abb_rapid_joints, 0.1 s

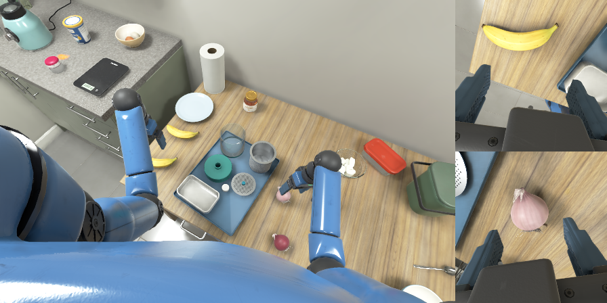R joints -3 5 90 14 -102 -21, 445 -146 94, -11 23 -97, 43 -87 -26, 75. L joints 28 13 102 0 -115 -28, 449 415 204, 0 0 -100, 0 -100 0, 94. Torso joints 768. Base. Camera 94 17 917, 48 13 -87, 26 -97 0
T_ROB_R: MoveAbsJ [-2.6,5.4,90.4,14.0,-101.5,-21.5], vmax, fine, tool0;
T_ROB_R: g_MoveTo 75.0;
T_ROB_L: MoveAbsJ [28.5,12.7,102.4,0.0,-115.0,-28.5], vmax, fine, tool0;
T_ROB_L: g_MoveTo 94.0;
Set_torso [768.2];
Set_base [0.0,0.0,0.0];

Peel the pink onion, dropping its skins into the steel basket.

T_ROB_R: MoveAbsJ [-3.5,6.3,87.4,13.5,-100.7,-24.9], vmax, fine, tool0;
T_ROB_L: MoveAbsJ [27.2,11.2,104.6,1.2,-113.4,-30.7], vmax, fine, tool0;
T_ROB_L: g_MoveTo 90.0;
Set_base [0.1,-0.1,0.0];
